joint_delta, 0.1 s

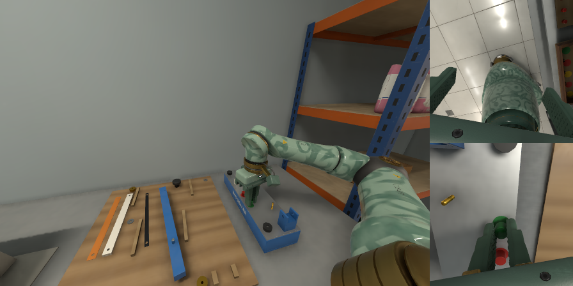R joints 132 93 -101 125 -128 125 4, 402 -425 77, 1 0 -100, 26 96 0, 15. L joints 63 96 -35 144 142 -116 119, 330 350 63, -7 -1 -100, 49 -87 -3, 110. Torso joints 152. Base. Head -46 20. Camera 222 -67 423, 65 -67 -35, -72 -70 0

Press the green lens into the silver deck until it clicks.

R495503496501501489504485 L500500500500500499501500 B500500500
